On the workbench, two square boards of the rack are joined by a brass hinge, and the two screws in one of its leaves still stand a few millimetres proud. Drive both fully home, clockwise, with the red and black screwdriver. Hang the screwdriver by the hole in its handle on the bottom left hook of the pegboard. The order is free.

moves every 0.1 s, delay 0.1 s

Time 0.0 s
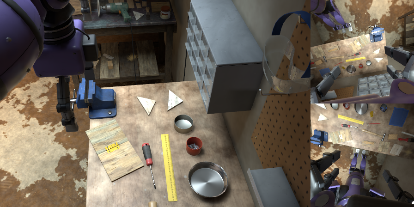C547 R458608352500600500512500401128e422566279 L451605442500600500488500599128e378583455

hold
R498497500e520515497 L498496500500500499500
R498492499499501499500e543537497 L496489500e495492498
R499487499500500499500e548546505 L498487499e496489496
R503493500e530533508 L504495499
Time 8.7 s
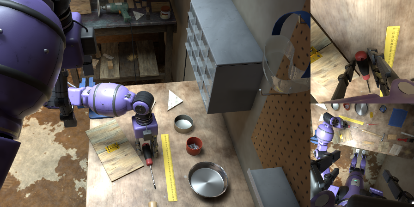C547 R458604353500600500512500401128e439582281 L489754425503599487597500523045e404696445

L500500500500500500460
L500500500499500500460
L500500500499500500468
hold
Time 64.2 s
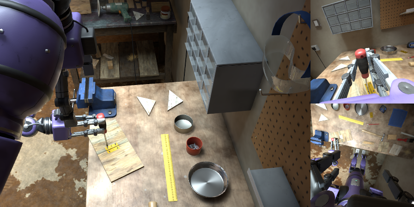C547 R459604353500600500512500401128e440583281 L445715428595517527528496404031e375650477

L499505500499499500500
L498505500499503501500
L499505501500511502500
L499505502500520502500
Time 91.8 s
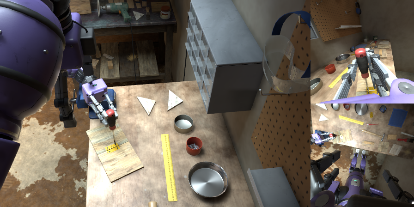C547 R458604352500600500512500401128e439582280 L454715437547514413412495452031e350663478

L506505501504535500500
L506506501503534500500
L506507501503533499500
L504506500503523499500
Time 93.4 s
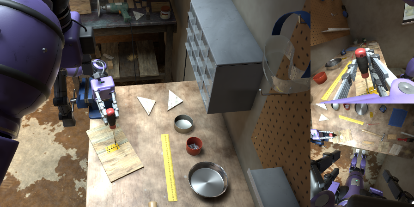C547 R458604352500600500512500401128e439582281 L455714437539513409408496461031e363667476

L496500498500466500500
L495500497500467500500
L496501496499470500500
L497501496499473500500
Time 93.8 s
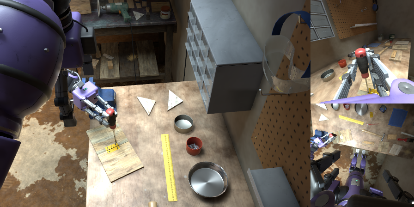C547 R458604353500600500512500401128e439582281 L453714435578513439439496421031e338658478

L498500497500475500500
L497500498500475500500
L497500497499476500500
L498499496499477499500
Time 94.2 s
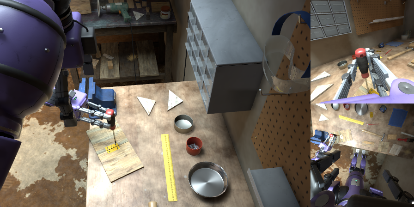C547 R458604353500600500512500401128e439582281 L453714434595514473474496404031e316678466

L499499496500477499500e481576426
L500500497500477500500e493567423
L500500497500475500500e504560417
L501501496500472500500e516555408
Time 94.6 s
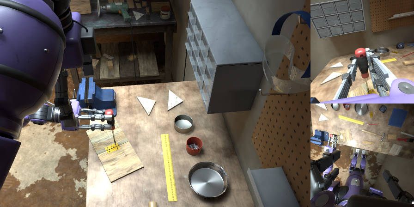C547 R458604353500600500512500401128e439582281 L452714433599514508509496400031e307711435

L501502496499473499500e522542414
L501503497500485499500e514520452
L501504498500496500500e503504489
L499507501499500502500
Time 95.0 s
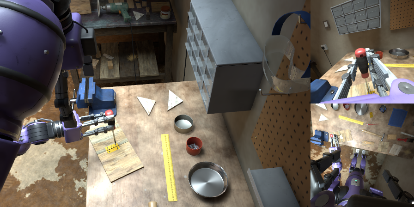C547 R459604352500600500512500401128e439582281 L452715431592513537538496408031e314728403

L498506501499504502500
L498506502500514502500
L499506503500524502500
L499506505499528503500
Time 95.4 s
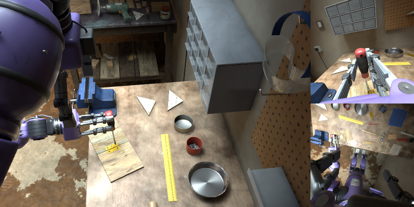C547 R458604352500600500512500401128e439582281 L452715432596513524525495403031e311724413

L500506506500529503500
L500506506501529503500
L501505506501530503500
L503506505502535503500e547423564
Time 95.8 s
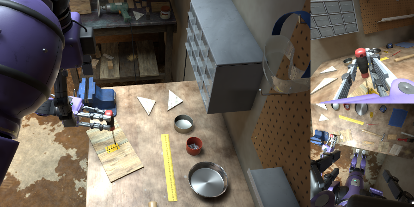C547 R458604352500600500512500401128e439582280 L452715434597512479480495402031e309695452

L504506505502539503500e563431552
L504506506502538503500e568451535
L504506506502536502500e566476519
L503506505502535502500e565497508
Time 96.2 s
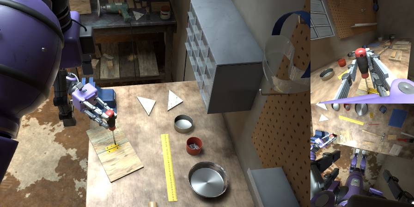C547 R458604353500600500512500401128e439582280 L453715436571513430430495428031e332668474

L504506504503534501500e563511499
L504506503503534500500
L504506503503534500500
L505506502503533500500
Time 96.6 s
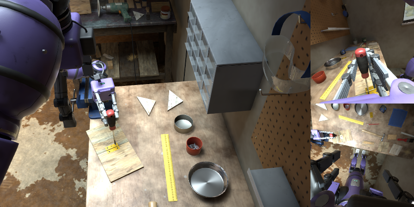C547 R458604352500600500512500401128e439582280 L455715437526513404404495474031e361672475

L504506501503522500500
L501505501503509499500
hold
hold
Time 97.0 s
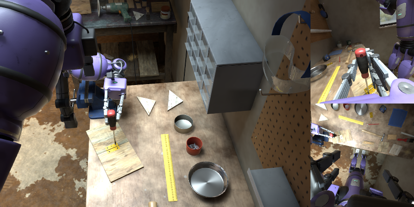C547 R459604352500600500512500401128e439582280 L457715437499514401400495500031e384678468

L499501502500496500500
L500497502498491500500
L497496502498482500500
L495495501499473499500e437481521
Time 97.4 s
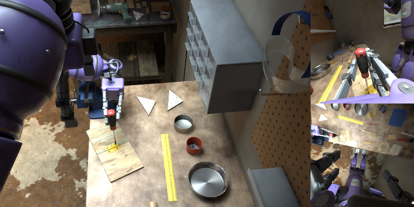C547 R459604353500600500512500401128e439582281 L457715437510512401401495490031e379677470

L493496500499468499500e431471519
L493498499499466500500
L495500499499465500500
L496500498499466500500
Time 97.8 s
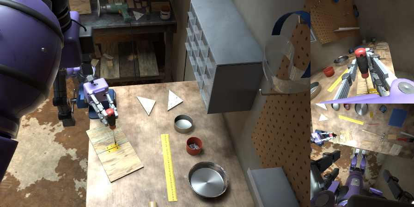C547 R458604352500600500512500401128e439582280 L454714436555512417417496445031e351667477

L496500497499466500500
L496500496499467500500
L495500497500469500500
L496500497500470500500
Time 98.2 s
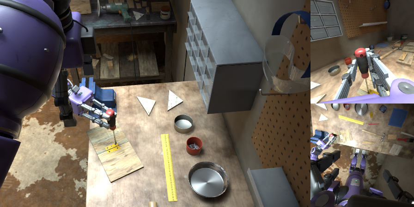C547 R458604353500600500512500401128e439582281 L453714434588512454454496411031e325670472

L498500496499471500500
L499500496499471500500
L499500496500471499500e486576418
L499500496500471499500e501564419
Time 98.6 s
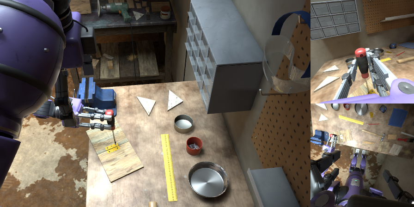C547 R458604353500600500512500401128e439582281 L452714433599512496497495400031e308700448

L501500496500471500500e513554422
L502501496499474500500e520544425
L501503497499485500500e514524451
L501504499500495500500e505507483
